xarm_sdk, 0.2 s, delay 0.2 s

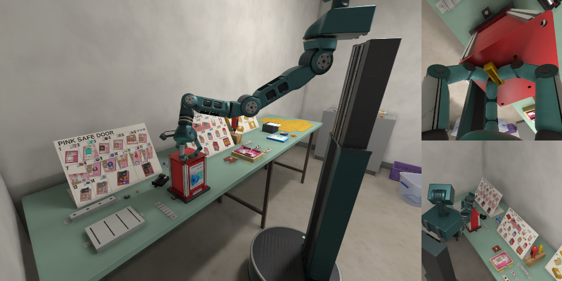R 553 316 188, -3 -7 -100, 11 -99 6, 15, tips 0 -14 135, 16 9 137, -12 7 135. Base. Camera 209 1000 559, 31 -88 -35, -94 -33 1
arm.set_servo_cartesian([553.4, 315.6, 187.6, 176.4, 2.0, 6.0])
arm.set_gripper_position(85)
arm.move_thumb(0.0, -14.2, 134.6)
arm.move_index(16.2, 9.3, 136.5)
arm.move_middle(-12.3, 7.1, 134.6)
base.move(0.0, 0.0, 0.0)

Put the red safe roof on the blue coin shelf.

arm.set_servo_cartesian([552.3, 317.4, 180.6, 176.3, 1.9, 6.0])
arm.set_gripper_position(1)
arm.move_thumb(0.0, -10.8, 132.3)
arm.move_index(6.3, 3.6, 129.9)
arm.move_middle(-6.9, 4.4, 130.4)
